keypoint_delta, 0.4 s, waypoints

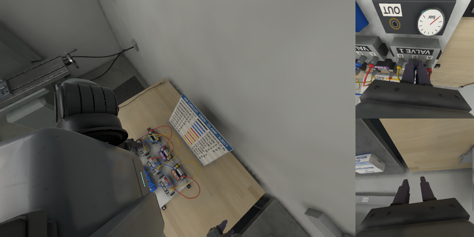R 233 747 -260, 63 73 26, -53 16 83, 31. L -252 892 145, 44 87 23, -46 0 89, 13. Base. Head 68 69. Camera 963, 0 93 36, 100 0 0

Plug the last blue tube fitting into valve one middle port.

R500500500 L499498499493498519511499485 B500500500 E500500
